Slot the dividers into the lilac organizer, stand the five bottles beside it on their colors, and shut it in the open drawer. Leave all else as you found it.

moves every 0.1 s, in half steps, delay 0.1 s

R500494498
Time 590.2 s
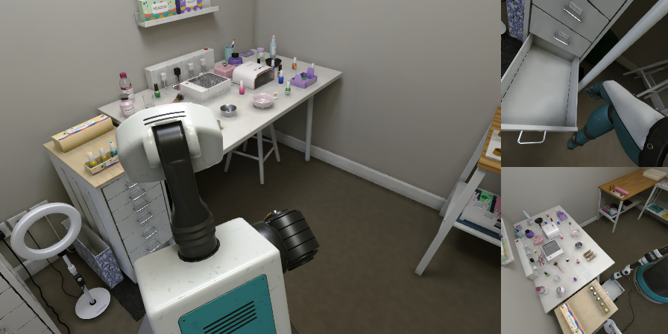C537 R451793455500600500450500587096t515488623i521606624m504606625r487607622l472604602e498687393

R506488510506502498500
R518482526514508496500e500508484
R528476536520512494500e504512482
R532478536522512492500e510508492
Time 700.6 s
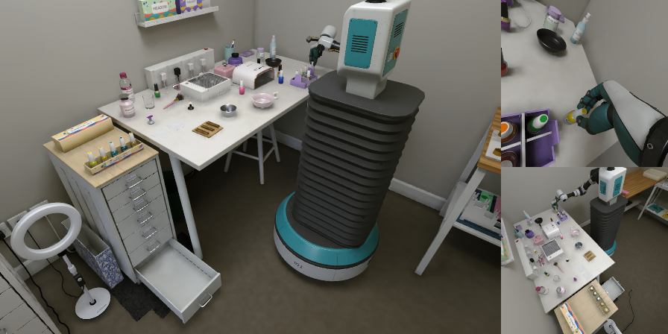C537 R595652710499600505479495598010t515532624i524557626m506556625r490540563l479539557e661618629

R488392474t502515495i498490496m500494497r500500497
R472420442t502516495m500493497r500500497l500500498
R458454412t502517495i497490496l500500498
R450480396i497490496r500501497l500500498
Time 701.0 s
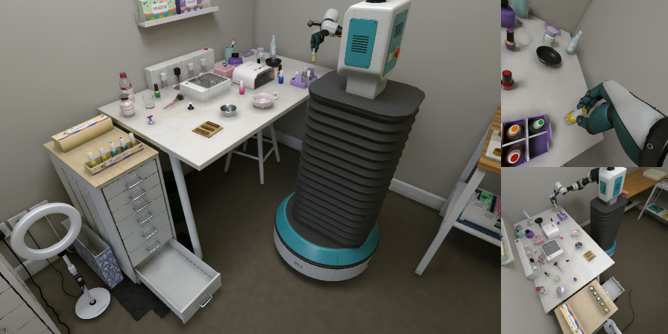C537 R593632704499600505479495598009t515532624i525557626m506556625r490540560l479540554e666606636

R448496392l500501498
R450502396
R452502402
R456502410t503517494r499501499l500501499
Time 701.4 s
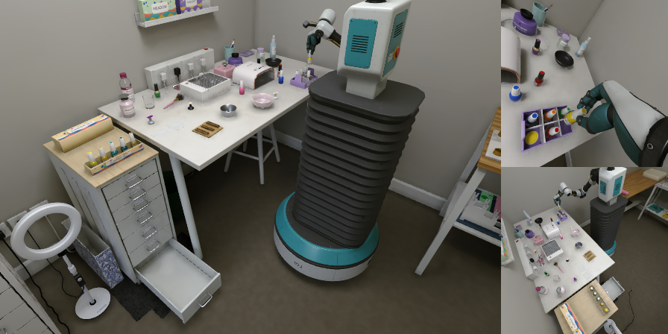C537 R584630684499600505480494598009t515533624i524557626m507556625r490541557l479541552e649627625

R464502424
R478500454
Rt503516495i497488496r500502499
hold
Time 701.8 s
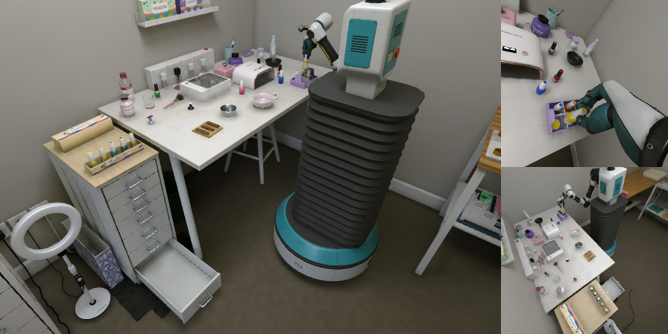C537 R577631669499600505480495598009t515533624i524557626m507556625r490542556l478542551e626640607

hold
hold
hold
hold
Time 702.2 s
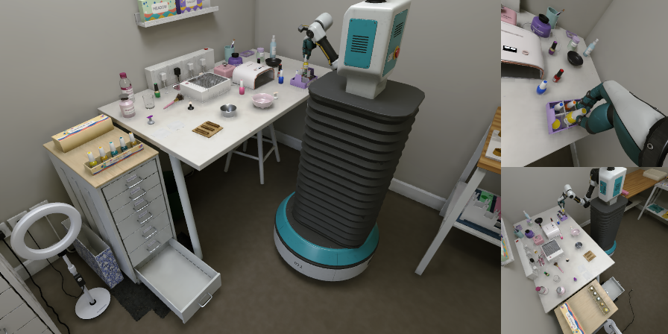C537 R577631669499600505479495598009t515532624i524557626m507555625r490543556l478542551e626640607

R498498496
R498498496
hold
hold
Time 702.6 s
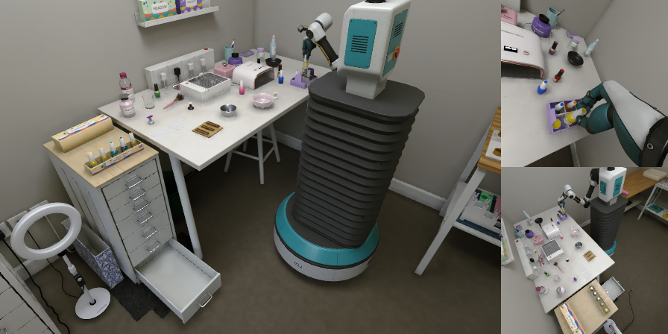C537 R576631669499600505480495598009t515532624i524557626m507555625r490543556l478542551e625640607

R502522498506500502500
R504550496510500506500
R504572496
R502574496
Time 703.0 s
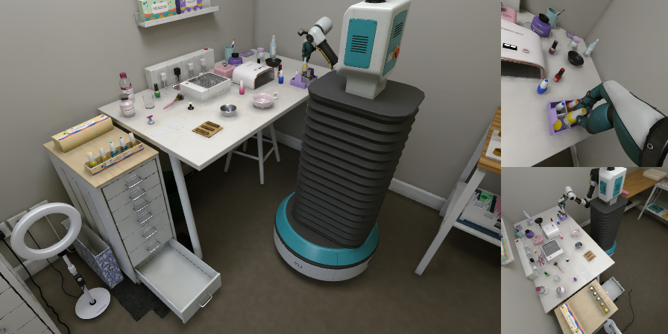C537 R577636669498600508480492598009t515532624i524557626m507555625r490543556l478542551e629642602

R500572498
R500564498
R500546498
R498530498
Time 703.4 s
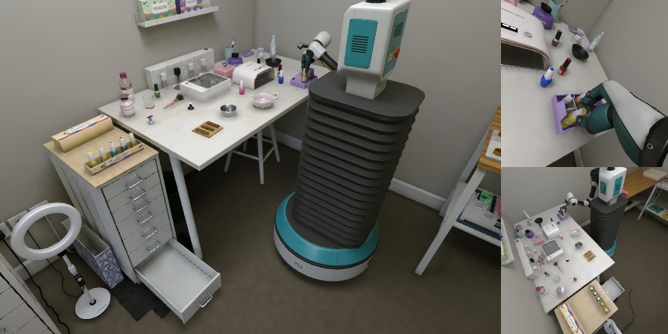C537 R577651669497600509480490597009t515532624i524557626m507555625r490543556l478542551e636644594

R498514498
hold
hold
Rt501512496i498490496m499496498
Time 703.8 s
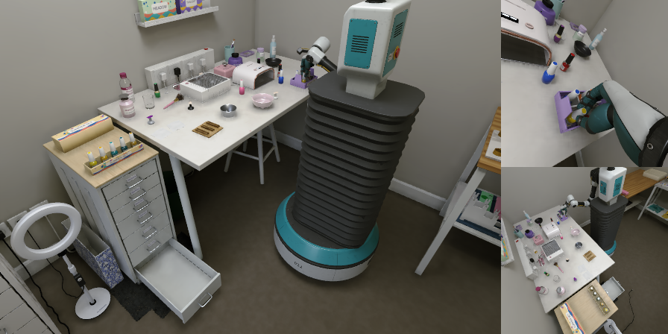C537 R577655669497600509480490597009t516532624i524557626m507555625r490543556l478542551e637644592

Rt500504499i499497499m500499499
Rt500499500i500501500m500501500
R500496498t500497500i500504500m501504500
Rt500495500i500505500m500505500
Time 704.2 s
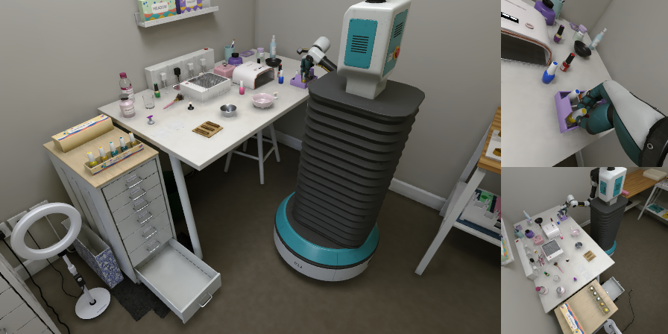C537 R577655669497600509480490597012t515531624i524558626m506556625r490543556l478542551e637644592

Rt500493500i500510500m500511500r500498504l500499504
Rt500497500i500507499m500508500l500499503
Rt500501500i500503499m500505500r500498507l501498506
Rl500500503
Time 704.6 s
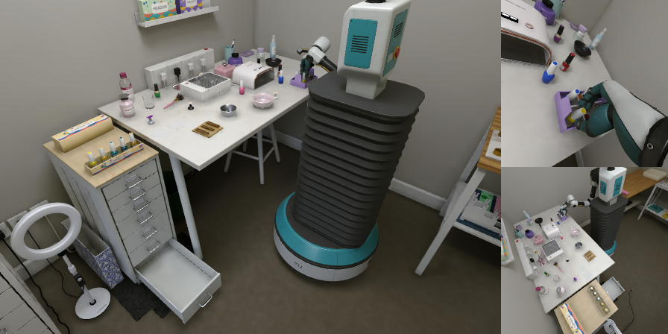C537 R577655669497600509480490597026t515525624i524567626m507566625r490541559l478541554e637644592

Rl500500503
R500492498r500500502l500500502
R500468498r500500502
R500446500500494500500r500500502
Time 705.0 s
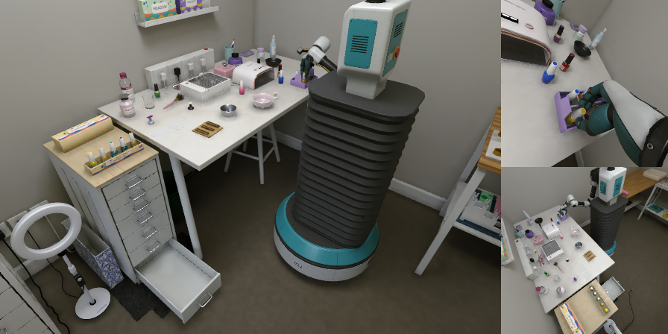C537 R577655669497600509480490597024t515528624i524566625m507566625r490541563l478540557e637644592

R498448508500482498500l501500501
R500466514498470496500r500499501
R500482518496464496500
R500490518494462496500l500499501
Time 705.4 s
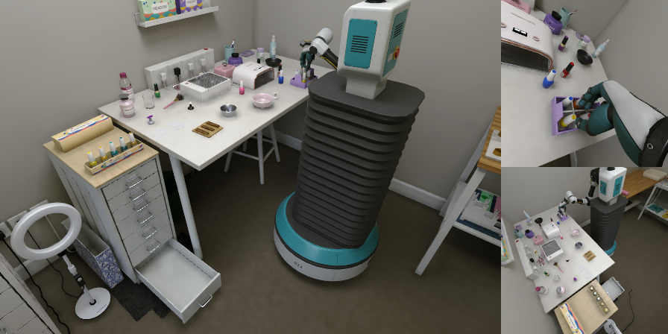C537 R577646671497600508466492594024t515528624i524566625m507566625r490540566l479540559e641641601

R498494518496462498500
R498496518496462498500
R498498516496462498500
R500496516496462496500
